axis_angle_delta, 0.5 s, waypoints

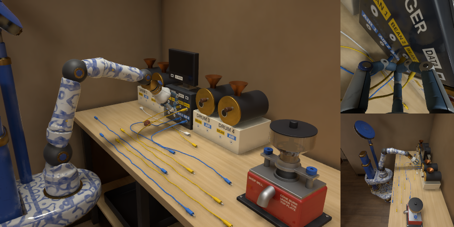R 659 26 106, 69 -1 -73, 31 -90 30, 1, tips 0 -10 133, 5 3 130, -8 6 134. Base. Camera -171 -1165 599, 52 78 -34, 83 -56 -1

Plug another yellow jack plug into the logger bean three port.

position: 1.2 0.0 0.1; rotation: -0.33 -0.94 0.00 0.1; gripper: 0.2; thumb: 0.0 1.4 -1.1; index: -1.4 -0.7 -1.2; middle: 1.9 -1.2 -1.8
base: 0.0 0.0 0.0
